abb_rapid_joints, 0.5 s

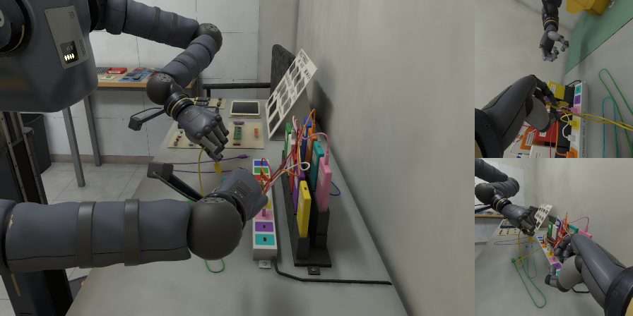R joints 27 57 -36 87 132 -65 -52, 464 -222 909, -27 63 -73, 56 72 41, 12, tips 17 28 106, 17 66 107, 6 43 74, -10 40 66, -21 39 60. L joints 73 24 -110 125 -4 -67 61, 440 -53 906, 57 -4 -82, -43 83 -34, 0, tips 16 -38 107, 19 -52 109, 7 -45 62, -10 -44 56, -22 -42 51. Torso joints 705. Base. Camera 517 -775 1265, -5 90 -44, 100 6 1
T_ROB_R: MoveAbsJ [26.6,56.8,-36.3,87.2,132.0,-65.3,-52.3], vmax, fine, tool0;
T_ROB_R: g_MoveTo 11.6;
T_ROB_R: Set_thumb [17.3,28.1,105.9];
T_ROB_R: Set_index [17.4,66.2,107.2];
T_ROB_R: Set_middle [6.2,43.2,73.7];
T_ROB_R: Set_ring [-10.0,40.1,65.8];
T_ROB_R: Set_little [-21.4,39.3,59.5];
T_ROB_L: MoveAbsJ [73.1,24.4,-109.7,125.2,-4.3,-66.7,61.3], vmax, fine, tool0;
T_ROB_L: g_MoveTo 0.0;
T_ROB_L: Set_thumb [16.4,-38.4,106.8];
T_ROB_L: Set_index [18.9,-52.3,108.7];
T_ROB_L: Set_middle [6.8,-44.9,62.4];
T_ROB_L: Set_ring [-9.8,-43.7,55.5];
T_ROB_L: Set_little [-22.4,-42.3,50.7];
Set_torso [705.3];
Set_base [0.0,0.0,0.0];

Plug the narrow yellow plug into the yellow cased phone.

T_ROB_R: MoveAbsJ [25.5,41.1,-40.6,81.5,140.7,-60.7,-47.3], vmax, fine, tool0;
T_ROB_R: g_MoveTo 12.6;
T_ROB_R: Set_thumb [17.3,27.7,106.2];
T_ROB_R: Set_index [17.0,66.9,107.3];
T_ROB_R: Set_middle [6.1,43.6,73.2];
T_ROB_R: Set_ring [-10.0,40.1,66.0];
T_ROB_R: Set_little [-21.1,39.3,59.7];
T_ROB_L: MoveAbsJ [72.6,26.7,-111.7,125.8,-7.4,-63.9,60.7], vmax, fine, tool0;
T_ROB_L: Set_thumb [19.4,-51.5,98.8];
T_ROB_L: Set_index [21.9,-39.3,99.7];
T_ROB_L: Set_middle [6.8,-45.4,61.5];
T_ROB_L: Set_ring [-10.8,-43.7,54.6];
T_ROB_L: Set_little [-21.7,-42.2,50.6];
Set_torso [704.5];
